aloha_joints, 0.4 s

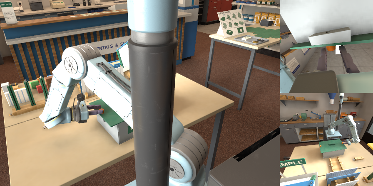R joints -23 54 8 96 -103 130 -67, 509 72 141, -15 -98 -16, 99 -16 2, 32. Torso joints 511. Base. Camera -238 309 661, 74 -45 -50, -53 -85 -3
[-0.410, 0.942, 0.132, 1.683, -1.791, 2.268, -1.162, 0.44, 0.511, 0.000, 0.000, 0.000]

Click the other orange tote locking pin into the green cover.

[-0.511, 0.872, 0.058, 1.607, -1.818, 2.382, -1.367, 0.44, 0.513, 0.000, 0.000, 0.000]
